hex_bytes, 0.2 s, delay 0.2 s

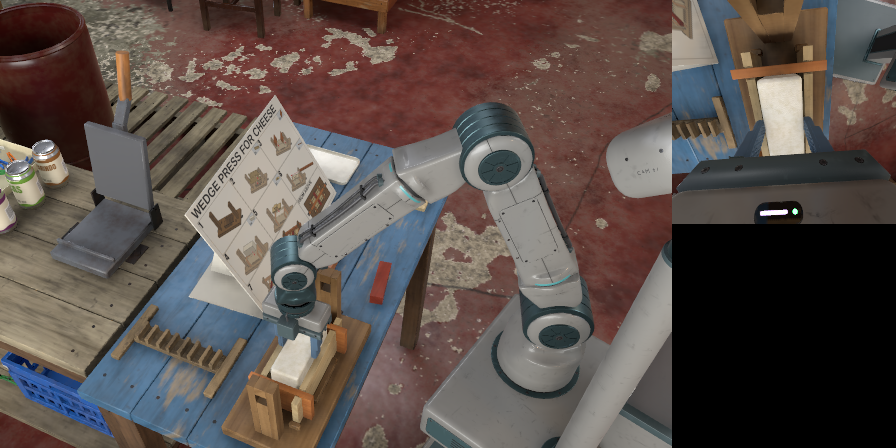R -69 971 655, 0 100 -1, 92 0 -40, 55. Base. Camera 1888, 0 71 70, 100 0 0

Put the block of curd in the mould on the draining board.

7FA7FB804800800800918800800800
